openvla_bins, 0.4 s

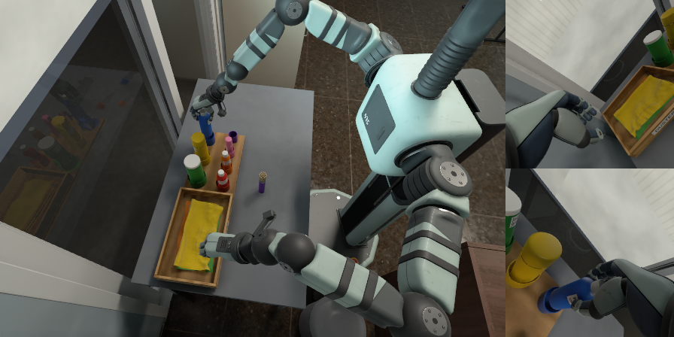R -183 -189 1056, -1 50 87, -99 -13 7, 37, tips 13 15 104, 18 63 105, 3 64 105, -10 58 103. L -85 200 708, -15 46 88, 97 24 4, 24, tips 12 -21 104, 17 -58 105, 3 -58 105, -10 -58 102. Base. Camera 971, 1 -50 -87

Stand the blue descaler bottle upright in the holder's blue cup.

127 131 135 128 128 128 69 128 128 128 128 128 128 128 128 128 128 128 128 128 128 128 128 128 128 79 128 128 128 128 128 128 128 128 128 128 128 128 128 128 128
